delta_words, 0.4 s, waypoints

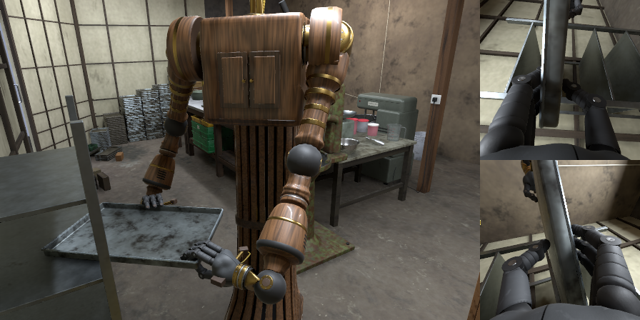R -308 514 961, 36 -29 -89, -11 -96 27, 31, tips 0 -25 145, 23 24 147, 0 24 147, -23 24 147. L -147 520 716, -86 -2 50, -1 100 1, 0, tips 0 8 144, 23 -7 146, 0 -7 146, -23 -8 146. Camera 1426, -1 33 95, 100 3 0

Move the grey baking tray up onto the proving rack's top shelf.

R left 19 away 3 tipnear 1 ccw 1 tipright 1 open 1t500500500i500499500m500500500r500500500 L up 1 tipaway 0t500470481i500514493m500514493r500515493
